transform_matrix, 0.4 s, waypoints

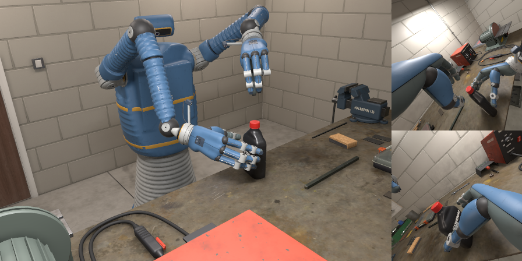R 840 -77 1035, 28 90 -34, 95 -30 0, 149, tips 27 -13 198, 37 162 200, 6 162 200, -22 164 194. L 790 13 1236, 35 -15 -92, -69 63 -36, 64, tips 27 -30 198, 42 -120 199, 11 -120 199, -18 -65 106. Camera 1693 -901 1594, -76 52 -38, 58 81 -5
right matrix: 0.099 0.955 0.280 0.840 0.330 -0.298 0.896 -0.077 0.939 0.004 -0.345 1.035; gripper: 0.149; thumb: 0.027 -0.013 0.198; index: 0.037 0.162 0.200; middle: 0.006 0.162 0.200; ring: -0.022 0.164 0.194
left matrix: -0.631 -0.690 0.354 0.790 -0.766 0.626 -0.145 0.013 -0.121 -0.363 -0.924 1.236; gripper: 0.064; thumb: 0.027 -0.030 0.198; index: 0.042 -0.120 0.199; middle: 0.011 -0.120 0.199; ring: -0.018 -0.065 0.106

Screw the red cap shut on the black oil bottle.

right matrix: 0.099 0.955 0.280 0.818 0.330 -0.297 0.896 -0.145 0.939 0.004 -0.345 1.070; index: 0.037 0.163 0.200; middle: 0.007 0.163 0.200
left matrix: -0.606 -0.692 0.393 0.773 -0.785 0.600 -0.153 0.029 -0.130 -0.402 -0.907 1.245; index: 0.042 -0.119 0.199; middle: 0.010 -0.120 0.199
